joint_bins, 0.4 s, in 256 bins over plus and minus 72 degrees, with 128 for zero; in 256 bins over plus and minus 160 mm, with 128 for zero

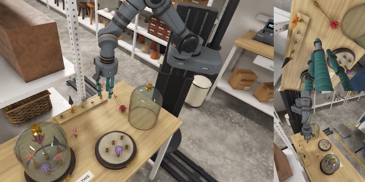R joints 19 41 39 107 -13 38 82, 392 -380 157, -1 -4 -100, -53 85 -3, 47. Torso joints 848. Base. Camera 1025 -158 759, -76 -8 -65, -20 97 12

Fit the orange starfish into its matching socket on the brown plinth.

128 146 127 125 126 132 183 94 128 128 128 128
